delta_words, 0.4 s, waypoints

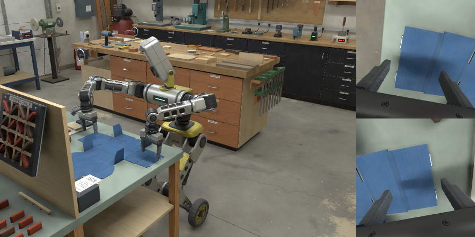R -510 804 1795, 6 100 -4, -81 7 58, 90. L -134 804 1521, -6 100 4, -80 -7 59, 90. Base. Camera 1650, 0 37 93, 100 -1 0

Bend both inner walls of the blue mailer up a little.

R right 2 down 13 near 2 tipaway 0 L left 1 down 14 away 3 tipaway 0 B500500500
